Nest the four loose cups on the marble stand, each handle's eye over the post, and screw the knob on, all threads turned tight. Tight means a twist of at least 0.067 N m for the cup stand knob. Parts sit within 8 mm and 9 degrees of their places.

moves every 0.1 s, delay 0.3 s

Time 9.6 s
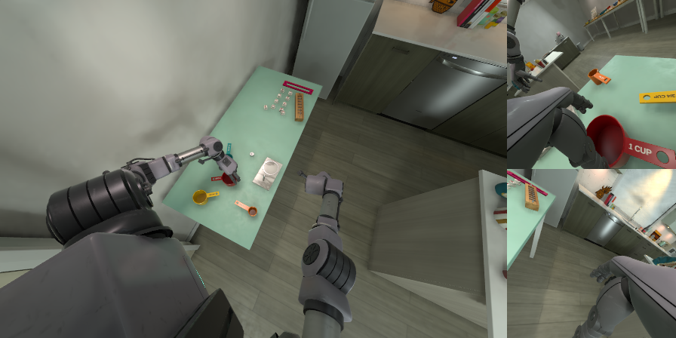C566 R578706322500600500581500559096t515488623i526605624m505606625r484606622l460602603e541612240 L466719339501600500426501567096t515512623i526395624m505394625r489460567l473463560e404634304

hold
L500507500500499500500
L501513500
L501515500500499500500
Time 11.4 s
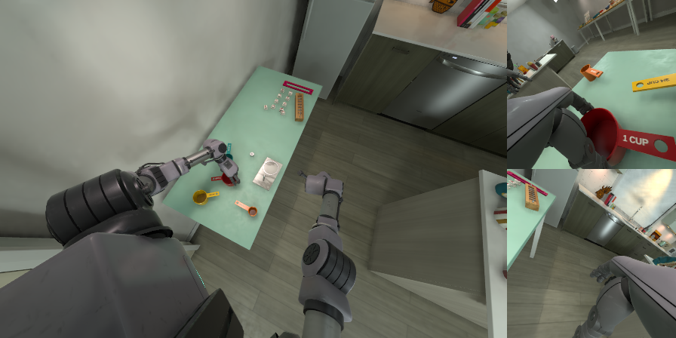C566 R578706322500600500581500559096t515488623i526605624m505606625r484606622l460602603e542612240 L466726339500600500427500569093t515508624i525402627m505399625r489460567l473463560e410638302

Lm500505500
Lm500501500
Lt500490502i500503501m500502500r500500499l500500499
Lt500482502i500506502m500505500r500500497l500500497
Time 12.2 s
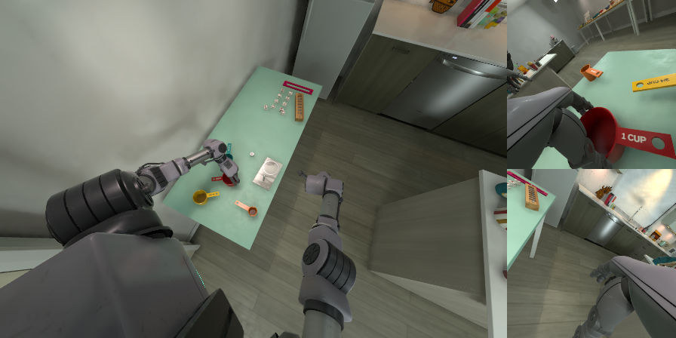C566 R578706322500600500581500559096t515488623i526605624m505606625r484606622l460602603e542612240 L466726339500600500427500569084t515501625i525401626m505403625r489460564l473463557e410638302

Lm500513500r500500497l500500498
hold
L500499500500499500500r500499497l500499498
L503492501500495500500
L508486503500491500500
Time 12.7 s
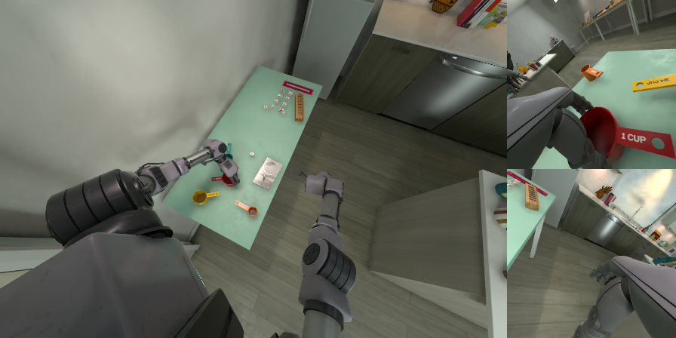C566 R578706322500600500581500559096t515488623i526605624m505606625r484606622l460602603e542612240 L466726339500600500427500569084t515501625i525402626m505404625r489460560l473462554e410638302

L518484506500487500500r500499498l500499499
L529484508500484500500
L538484510500483500500
L544484512500483500500t500483501r500499500l500499499
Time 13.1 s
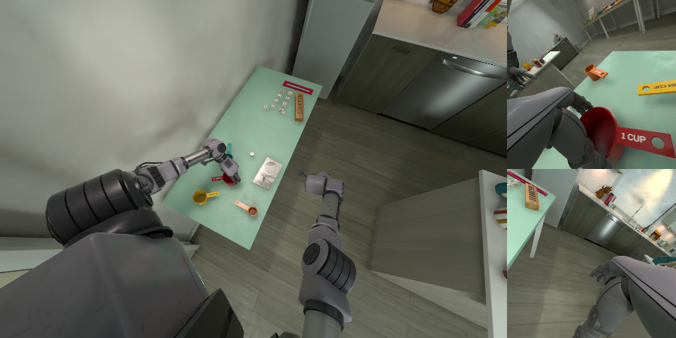C566 R578706322500600500581500559096t515488623i526605624m505606625r484606622l460602603e542612240 L467724340500600500423500563084t515501625i525402626m505404625r488459557l473462553e407637302

L547485514500483499500
L546486513500485499500
L547486513501485500500
L548488514501485500500
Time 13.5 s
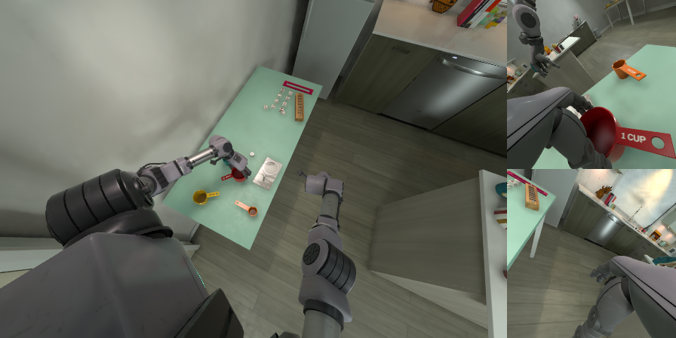C566 R578706322500600500581500559096t515488623i526605624m505606625r484606622l460602603e542612240 L482717344499600500410500543084t515501625i525402626m505404625r488458556l472460552e412640301

L548489514500485500500
L547490514500484500500
L543492512501483500500
L539494511501482500500
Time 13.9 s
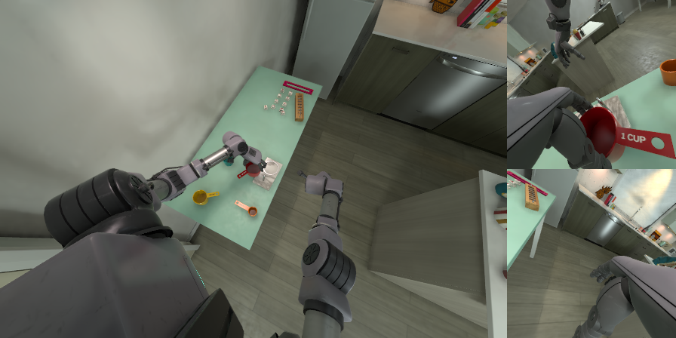C566 R578706322500600500581500559096t515488623i526605624m505606625r484606622l460602603e542612240 L502711350500600500402500521084t515501625i525402626m505404625r488457556l472460551e427645300

L530498508501484500500
L521502506501486500500
L510503502501491500500
hold
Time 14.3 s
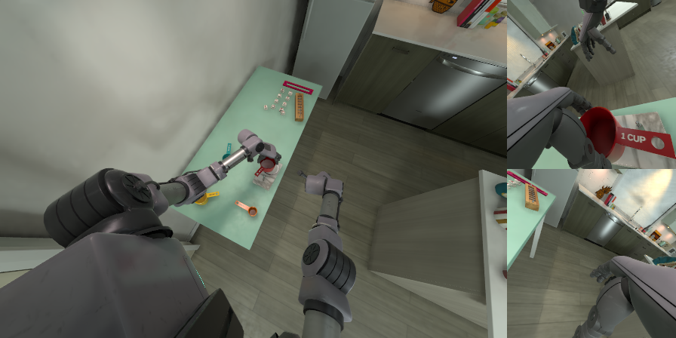C566 R579706322500600500581500559096t515488623i526605624m505606625r484606622l460602603e542612240 L521708355500600499400500496084t515501625i525402626m505404625r488457556l472460551e444647297

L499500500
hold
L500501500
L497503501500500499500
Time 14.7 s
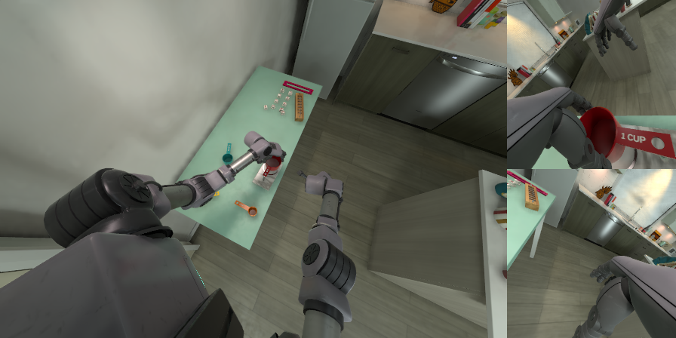C566 R578706322500600500581500559096t515488623i526605624m505606625r484606622l460602603e542612240 L527708357500600500402500483084t515501625i525402626m505404625r488457556l472460551e450648295

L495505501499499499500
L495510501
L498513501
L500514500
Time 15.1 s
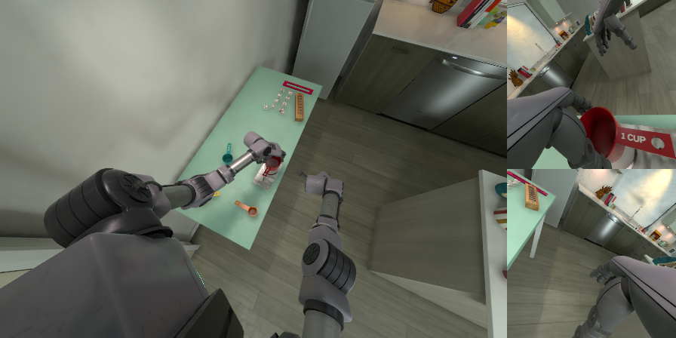C566 R578706322500600500581500559096t515488623i526605624m505606625r484606622l460602603e542612240 L526709357501600500402501482084t515501625i525402626m505404625r488457556l472460551e449648295

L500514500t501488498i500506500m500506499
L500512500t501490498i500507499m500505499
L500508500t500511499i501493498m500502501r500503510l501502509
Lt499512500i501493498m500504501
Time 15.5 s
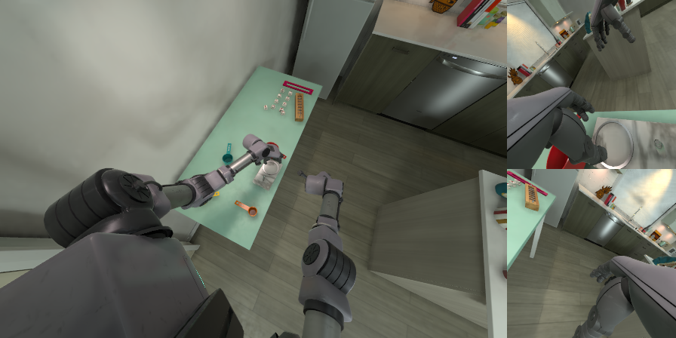C566 R578706322500600500581500559096t515488623i526605624m505606625r484606622l460602603e542612240 L525715357501600499402501482056t515483625i525408627m505417625r488457556l472460551e450648295

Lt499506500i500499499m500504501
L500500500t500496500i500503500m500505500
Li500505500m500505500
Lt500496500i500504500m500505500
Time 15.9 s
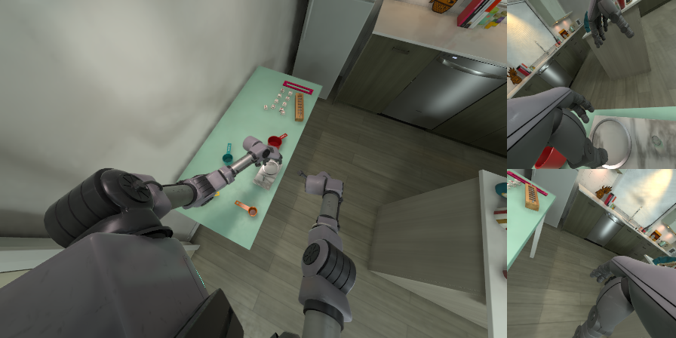C566 R578706322500600500581500559096t515488623i526605624m505606625r484606622l460602603e542612240 L525717357501600500402501482061t515490625i525406626m505422625r489460566l473462560e451648295

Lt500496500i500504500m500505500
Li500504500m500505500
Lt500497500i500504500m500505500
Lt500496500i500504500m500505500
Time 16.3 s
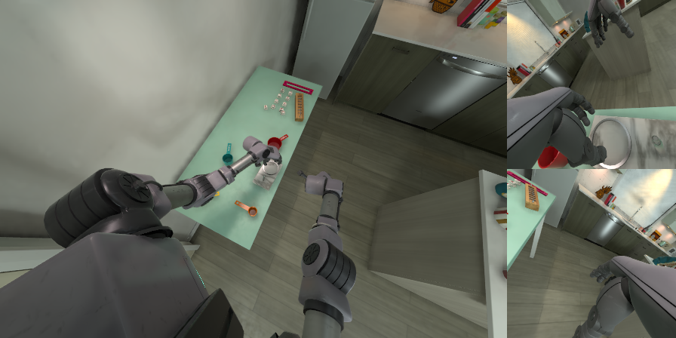C566 R578706322500600500581500559096t515488623i526605624m505606625r484606622l460602603e542612240 L525717357501600500402501482049t515484625i524411626m505428625r489460566l473462560e451648295

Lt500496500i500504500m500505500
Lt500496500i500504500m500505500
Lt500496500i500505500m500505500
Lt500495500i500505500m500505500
